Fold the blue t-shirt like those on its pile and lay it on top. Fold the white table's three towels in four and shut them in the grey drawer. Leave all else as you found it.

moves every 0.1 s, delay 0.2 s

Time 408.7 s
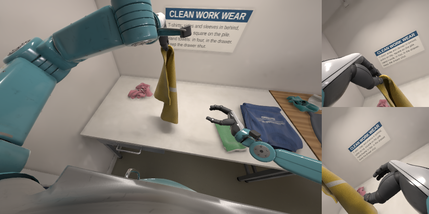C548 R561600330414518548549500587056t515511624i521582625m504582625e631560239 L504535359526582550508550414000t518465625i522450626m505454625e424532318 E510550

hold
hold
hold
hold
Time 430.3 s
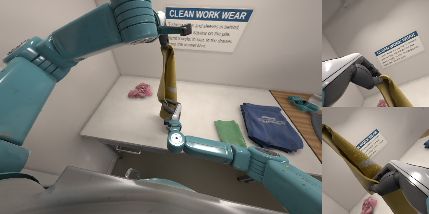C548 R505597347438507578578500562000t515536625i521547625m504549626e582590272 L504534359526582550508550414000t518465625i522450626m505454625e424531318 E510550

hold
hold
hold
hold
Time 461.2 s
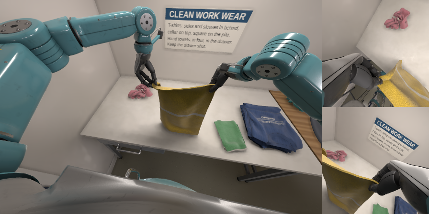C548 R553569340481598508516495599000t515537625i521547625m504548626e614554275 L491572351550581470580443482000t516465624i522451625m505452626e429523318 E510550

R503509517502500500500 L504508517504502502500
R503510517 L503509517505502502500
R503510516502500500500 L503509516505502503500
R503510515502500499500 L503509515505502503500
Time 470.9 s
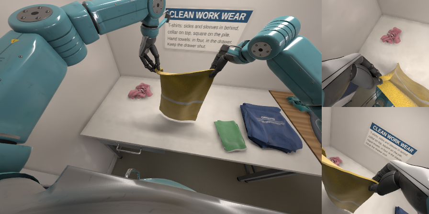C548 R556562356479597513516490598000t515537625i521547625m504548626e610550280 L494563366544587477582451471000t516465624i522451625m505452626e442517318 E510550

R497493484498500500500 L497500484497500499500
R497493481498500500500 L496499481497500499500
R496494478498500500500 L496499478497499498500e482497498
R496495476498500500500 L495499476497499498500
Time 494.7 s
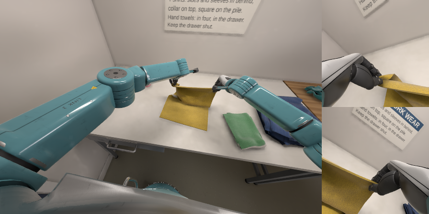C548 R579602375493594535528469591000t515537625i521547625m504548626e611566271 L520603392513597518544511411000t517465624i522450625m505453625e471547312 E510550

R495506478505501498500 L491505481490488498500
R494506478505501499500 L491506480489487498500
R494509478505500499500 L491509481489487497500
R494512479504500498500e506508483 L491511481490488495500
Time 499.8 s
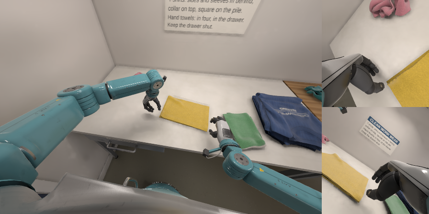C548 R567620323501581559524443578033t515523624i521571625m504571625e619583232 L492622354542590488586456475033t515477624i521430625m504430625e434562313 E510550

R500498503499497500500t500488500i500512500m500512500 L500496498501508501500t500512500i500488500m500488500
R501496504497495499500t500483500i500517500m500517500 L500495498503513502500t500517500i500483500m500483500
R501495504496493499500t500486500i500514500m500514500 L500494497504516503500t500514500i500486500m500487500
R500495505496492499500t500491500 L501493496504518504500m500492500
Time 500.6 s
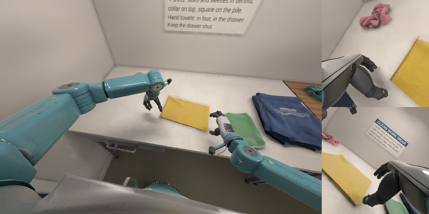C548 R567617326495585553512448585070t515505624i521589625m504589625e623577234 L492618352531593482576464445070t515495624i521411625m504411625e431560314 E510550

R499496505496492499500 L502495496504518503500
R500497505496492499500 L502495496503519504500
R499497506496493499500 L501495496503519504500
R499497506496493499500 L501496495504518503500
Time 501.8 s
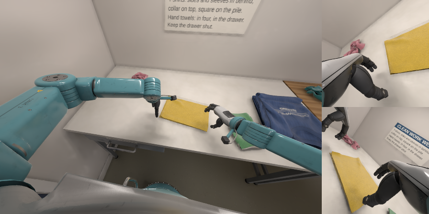C548 R565614333485593534479463591070t515504624i521589625m504589625e628564243 L493614346503599484513483402070t515496624i521411625m504411625e424552314 E510550

R496500506498491498500 L505500494502519498500
R496500506498491497500 L507500494502519499500
R496500507497492497500 L507500494502518499500
R496500507497492498500 L508500494502518498500
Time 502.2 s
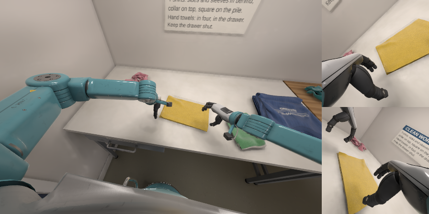C548 R563614335484594529466467588070t515504624i521589625m504589625e628561248 L495614344500599486485487402070t515496624i521411625m504411625e420552313 E510550

R495500506498491498500 L509500493502518498500
R495500507498491497500 L510500493502519499500
R495501507498492497500e496485517 L510500493502519499500
R494501507497492497500e495484518 L510501493502518498500
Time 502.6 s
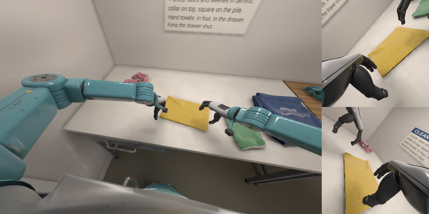C548 R561614338485596523454472584070t515504624i521589625m504589625e627556254 L499614341499599490459490409070t515496624i521411625m504411625e418552312 E510550

R494501507497492498500 L511501493502518498500
R493501507497491498500 L512500493502519498500e502495502
R493501507498491497500 L513500493502519499500
R493501508498492497500 L513500492502518499500
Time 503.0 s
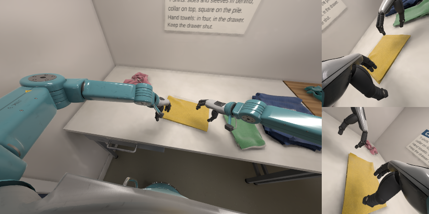C548 R559615340486597518443477579070t515504624i521589625m504589625e625550261 L504614338498600493436494424070t515496624i521411625m504411625e417551312 E510550

R493502508498492497500 L513500492502518498500
R493502507497492497500e489490517 L513501492502519498500
R493502507497492498500e488492517 L513501493502518499500
R494501506498493498500 L512500494502515499500
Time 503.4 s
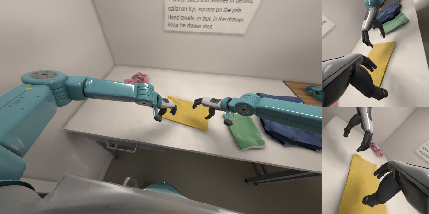C548 R555616343488598513433482572070t515504624i521589625m504589625e621546268 L509614335499600497417498444070t515496624i521411625m504411625e419549313 E510550

R496501504499495498500 L508501496501510499500
R497500502500497499500 L504501497500505499500
R499501501 L502500499500502500500
hold
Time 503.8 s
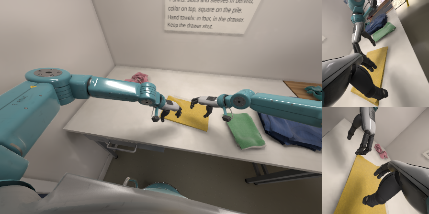C548 R553616346490599510426486566070t515504624i521589625m504589625e617544273 L513615333500600500408500461070t515496624i521411625m504411625e421548314 E510550

R500500500
hold
R499500501500499500500 L501500499500502500500
R497501502499497499500 L505501498500506499500
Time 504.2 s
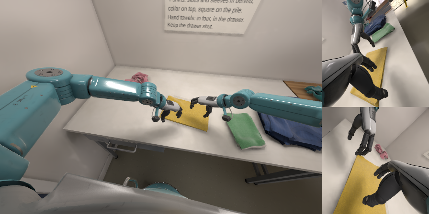C548 R553616346490599510426486566070t515504624i521589625m504589625e617544274 L514615333500600500407500462070t515496624i521411625m504411625e422548314 E510550

R494503504499494498500 L510503496500511499500
R492503506498491498500 L514505494500515500500
R490503508498490498500 L517505493500518500500
R490504508498489497500 L518505493500519499500
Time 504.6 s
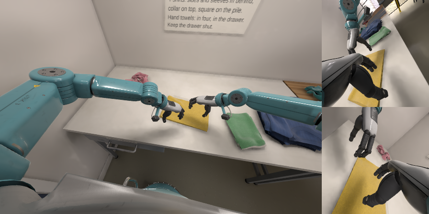C548 R552617346491599508423488562070t515504624i521589625m504589625e615546275 L516615332500600500405500470070t515496624i521411625m504411625e424548315 E510550

R489504508499489497500 L517505493500519499500
R489504507499489497500 L517505492500519499500
R490503507498489497500 L518505492500520499500
R490504507498489497500 L518505493500520499500
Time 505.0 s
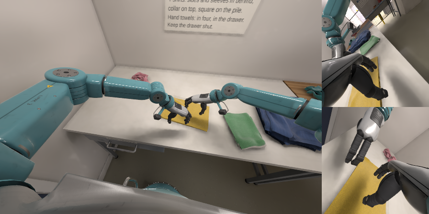C548 R547618350494600504412493548070t515504624i521589625m504589625e609550280 L524618329501600500400501500070t515496624i521411625m504411625e431549316 E510550

R490504507499491497500 L515505494500517500500
R492502506499493498500 L512504495501513500500
R496501503499495499500 L508502496501509500500
R498501501
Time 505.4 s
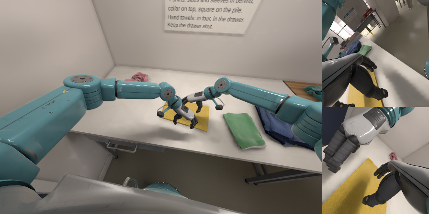C548 R543620353498600501406497534070t515504624i521589625m504589625e600552285 L531620326501600499404502526070t515496624i521411625m504411625e441555316 E510550

hold
hold
hold
hold
B501499500
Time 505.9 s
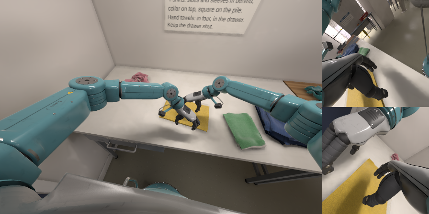C548 R542620353498600501405498531070t515504624i521589625m504589625e597553287 L533620325501600500405502532070t515496624i521411625m504411625e444556316 E510550

B510499500
B525500501
B539501501
B545500501
B543500501
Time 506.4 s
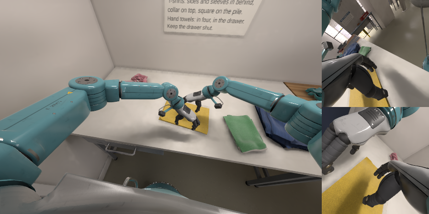C548 R542620353498600501405498531070t515504624i521589625m504589625e597553286 L533620325501600500405501532070t515496624i521411625m504411625e443556314 E510550

B533500501
B517500500
hold
hold
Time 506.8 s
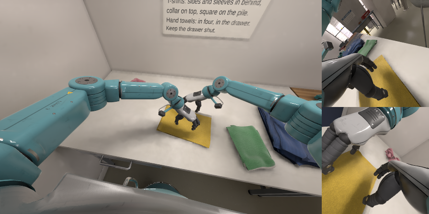C548 R542621353498600500405498531070t515504624i521589625m504589625e597553285 L532620325501600499405502532070t515496624i521411625m504411625e443556314 E510550

hold
hold
hold
hold
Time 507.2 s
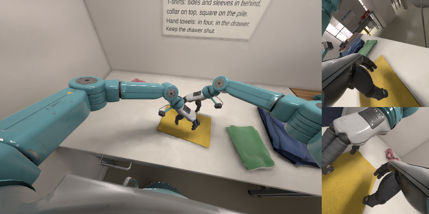C548 R542620353498600501405498531070t515504624i521589625m504589625e597553288 L533620325501600500405501532070t515496624i521411625m504411625e444556316 E510550

R500503499 L500503499
R500507500 L501507500
R500511500 L501511501
R500513500 L501513501
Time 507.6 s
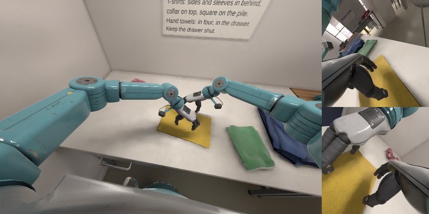C548 R542621353498600501405498531070t515504624i521589625m504589625e597553287 L533621325501600500405501532070t515496624i521411625m504411625e444556316 E510550

R501514500 L501515500
R501515500 L501515500
R500515500 L501515500
R500515499 L500515500
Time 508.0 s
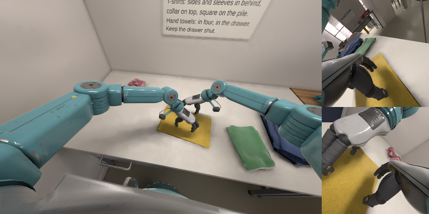C548 R542626353498600501405498531070t515504624i521589625m504589625e596557287 L533626325501600499405502532070t515496624i521411625m504411625e445560314 E510550

R500515500 L500515500
R500514500 L500514500
R500512500 L500512500
R500508500 L500509500
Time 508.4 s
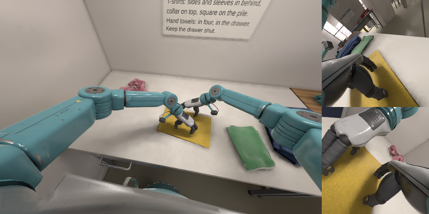C548 R542633353498600500405498531070t515504624i521589625m504589625e593561287 L533633325501600499405502532070t515496624i521411625m504411625e447563313 E510550

R500505500
hold
hold
Lm500499500
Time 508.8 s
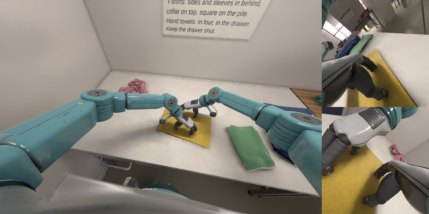C548 R542636353498600501405498531071t515504624i521589625m504589625e592563287 L533636325502600500405502532070t515496624i521411625m504411625e448566312 E510550

hold
Rt500506500i500494500m500495500 Lt500493500i500505500m500505500
hold
Ri500494500m500495500 Li500505500
Rt500506500i500494500m500495500 Lt500494500i500505500m500505500
Ri500494500m500495500 Lt500494500i500505500m500505500
Rt500505500i500494500m500495500 Li500505500m500505500
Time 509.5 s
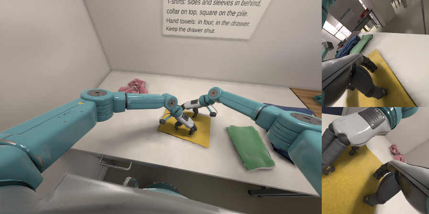C548 R542636353498600501405498531063t515507624i521584625m504585625e592563287 L533635325502600500405502532062t515492624i521415625m504415625e448566312 E510550

Rt500505500i500495500m500495500 Lt500495500i500505500m500505500
Rt500505500i500495500m500495500 Lt500495500i500505500m500505500
Rt500505500i500495500m500495500 Li500505500m500505500
Rt500505500i500495500m500495500 Lt501495500i500505500m500505500
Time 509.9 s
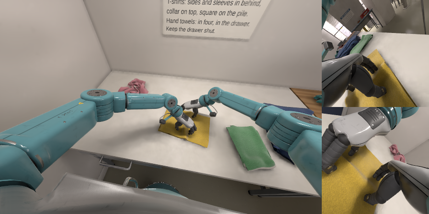C548 R542636353498600501405498531054t515511624i521579625m504579625e592563287 L534635325502600500405502532053t515488624i521420625m504420625e448566312 E510550

Rt500505500i500496500m500495500 Lt501495500i500505500m500505500
Rt500505500i500496500m500495500 Li500505500m500505500
Rt500505500i500496500m500496500 Lt500495500i500505500m500505500
Rt500505500i500496500m500496500 Li500505500m500504500
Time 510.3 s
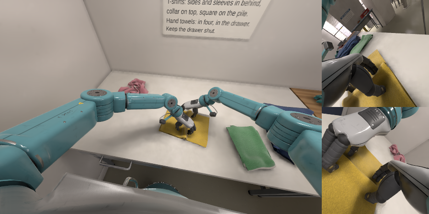C548 R542636353498600501405498531045t515514624i521574625m504574625e592563287 L534635325502600500405502532045t515485624i521425625m504425625e448566312 E510550

Rt500505500i500496500m500496500 Lt500496500i500505500m500504500
Rt500505500i500496500m500496500 Lt500495500i500505500m500504500
Rt500505500i500496500m500496500 Li500505500m500504500
Rt500505500i500495500m500496500 Lt501495500i500505500m500504500
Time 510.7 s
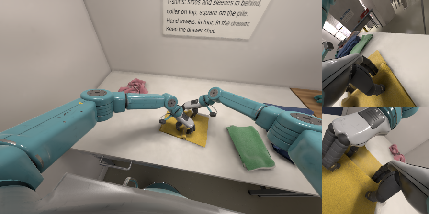C548 R542636353498600501405498531037t515518624i521570625m504570625e592563287 L534635325502600500405502532037t515482624i521430625m504430625e448565312 E510550

Rt500505500i500495500m500496500 Lt501495500i500505500m500504500
Rt500506500i500495500m500495500 Lt501495500i500506500m500504500
Rt500506500i500495500m500495500 Lt500494500i500506500m500504500
Rt501506500i500494500m500495500 Li500506500m500504500
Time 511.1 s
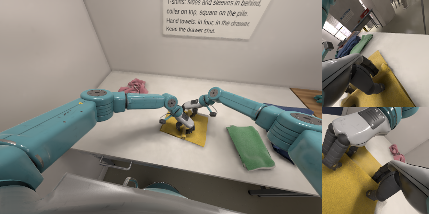C548 R542636353498600501405498531030t515521625i521566626m504566625e592563287 L534635325502600500405502532030t515480624i521435626m504434625e448565312 E510550

Rt501507500i500494500m500495500 Lt500494500i500507499m500504500
Rt501507500i500493500m500495500 Lt500493500i500508499m500505500
Rt500507499i500493499m500495500 Li500508499m500505500
Rt500508499i500492499m500495500 Lt500492499m500505500
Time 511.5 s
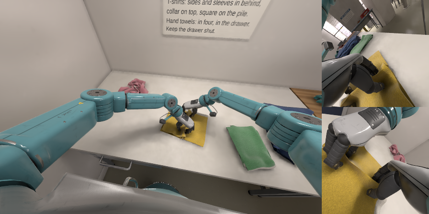C548 R542635353498600501405498531020t515526625i521561626m504560625e592563287 L534635325502600500405502532023t515477625i521440626m504438625e448565312 E510550

Rt500508499i500492499m500495500 Lt501498500i500507500m500505500
Rm500495500 Lt501498499i500507499m500506499
Rt500501500i500492499m500494500 Li500508498m500506499
Ri499497499m500494499 Li500508497m500506499
